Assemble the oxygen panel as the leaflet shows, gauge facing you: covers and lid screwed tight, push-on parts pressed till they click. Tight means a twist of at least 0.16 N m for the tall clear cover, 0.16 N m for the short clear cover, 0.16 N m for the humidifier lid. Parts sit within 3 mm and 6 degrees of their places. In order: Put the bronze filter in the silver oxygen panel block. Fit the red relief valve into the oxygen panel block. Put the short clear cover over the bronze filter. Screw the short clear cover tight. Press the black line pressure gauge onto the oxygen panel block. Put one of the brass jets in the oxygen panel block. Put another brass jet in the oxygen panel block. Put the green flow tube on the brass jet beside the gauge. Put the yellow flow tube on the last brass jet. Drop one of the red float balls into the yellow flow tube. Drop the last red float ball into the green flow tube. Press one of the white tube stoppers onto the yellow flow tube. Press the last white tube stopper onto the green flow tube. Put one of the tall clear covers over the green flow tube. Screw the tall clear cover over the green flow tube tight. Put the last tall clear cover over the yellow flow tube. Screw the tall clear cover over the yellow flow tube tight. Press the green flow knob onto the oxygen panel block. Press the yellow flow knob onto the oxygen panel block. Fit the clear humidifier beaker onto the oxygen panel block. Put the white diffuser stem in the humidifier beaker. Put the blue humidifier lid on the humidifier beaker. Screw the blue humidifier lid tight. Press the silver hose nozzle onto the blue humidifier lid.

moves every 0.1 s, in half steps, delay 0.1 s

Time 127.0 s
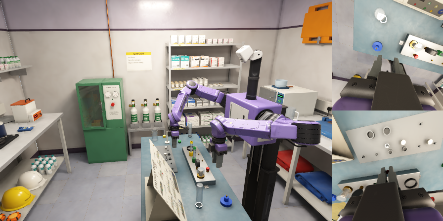C519 R514670554499600500487500599010e545578624 L562651470501600500475501597032e631585424

R629430437e526438466
R619450441e523448461
R603474451e516464459
R572508465e506486463
R543530480e496504470
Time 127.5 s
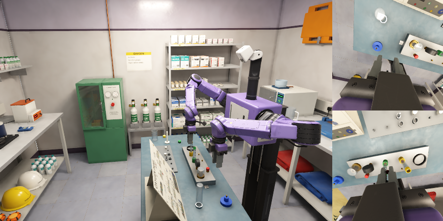C519 R537658543499600500487500599010e549569618 L562651470500600500475501597032e631585424

R517532492e493512482
R506520497
hold
hold
hold
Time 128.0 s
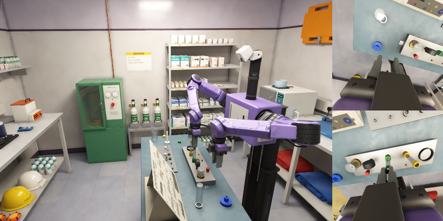C519 R542663540500600500487500599010e548569614 L562651470500600500475501597032e631585424

hold
R499502501
R500504503
R501506504
R501506504
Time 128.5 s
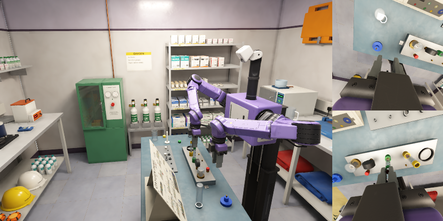C519 R542663540500600500487500599010e548570614 L562651470500600500475501597032e631585424

hold
R500504500
R500504500
hold
hold
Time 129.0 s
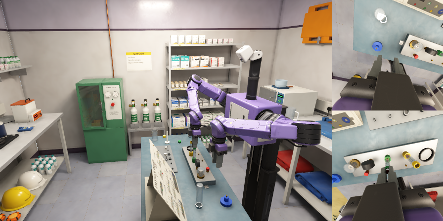C519 R542664540500600500487500599010e548570614 L562651470500600500475501597032e631585424

hold
R500500500500500500516
hold
hold
hold
R500496500
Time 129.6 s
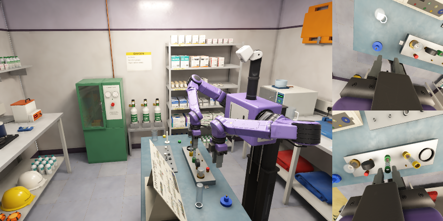C519 R542664540500600500487500599026e548570614 L562651470500600500475501597032e631585424

R496480504500498500500
R487464510500496500500
R460470525500492500500e501502535
R432490542500488500510e493520547
R405524560500486500500e483544554
